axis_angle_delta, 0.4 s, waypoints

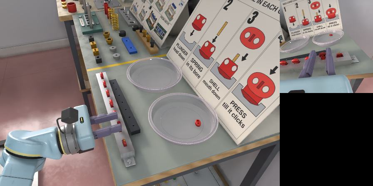R 542 -23 52, 100 0 1, 0 -100 -1, 28. Base. Camera 499 -358 445, 22 72 -66, 95 -31 -2

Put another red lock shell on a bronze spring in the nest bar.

position: 0.1 0.6 0.3; rotation: -0.44 0.90 0.00 0.5
base: 0.0 0.0 0.0
